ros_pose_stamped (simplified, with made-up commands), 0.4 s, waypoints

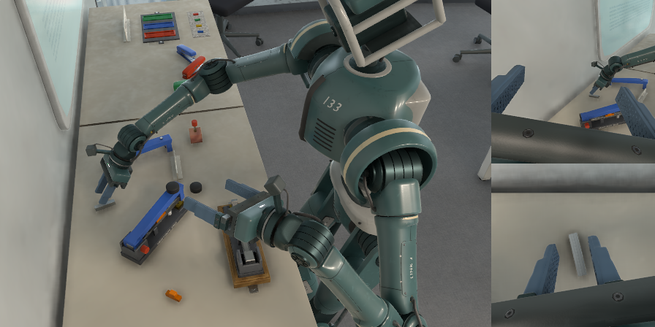R 690 -171 852, 55 16 -82, 27 -96 0, 36. L 402 230 1223, 68 -73 -7, -69 -61 -38, 110. Base. Camera 449 821 1860, -13 -71 -69, -98 18 0
right_pose: {position: {x: 0.6900, y: -0.1712, z: 0.8524}, orientation: {x: -0.945, y: -0.130, z: -0.298, w: 0.043}}
right_gripper: {position: 0.0364}
left_pose: {position: {x: 0.4016, y: 0.2298, z: 1.2225}, orientation: {x: 0.603, y: -0.414, z: 0.666, w: 0.145}}
left_gripper: {position: 0.1100}
base: {forward: 0.0000, left: 0.0000, turn_left: 0.000}

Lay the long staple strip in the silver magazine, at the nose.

right_pose: {position: {x: 0.6899, y: -0.1722, z: 0.8226}, orientation: {x: -0.943, y: -0.148, z: -0.296, w: 0.044}}
base: {forward: -0.0001, left: 0.0000, turn_left: 0.000}
